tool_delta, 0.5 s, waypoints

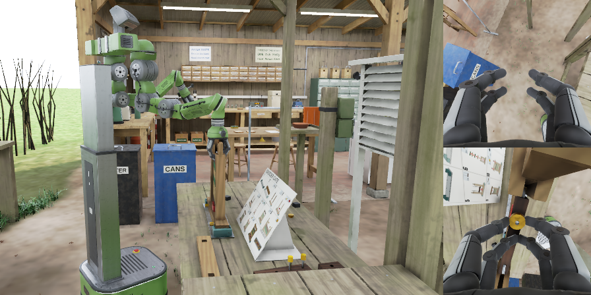R -16 339 1621, 0 100 0, -94 0 -35, 20, tips 18 -17 145, 18 18 146, -18 5 145, -18 -4 146. L -229 156 2643, 37 82 44, 48 23 -85, 37, tips 18 27 147, 18 -26 146, -18 -26 146, -18 26 146. Base. Camera 1364, 0 18 98, 100 -1 0

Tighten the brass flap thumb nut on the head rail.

R500499499500500509485t500532482i500455470m500459466r500543464 L500500500500500500499t500499500i500501500m500501500r500500500 B500500500
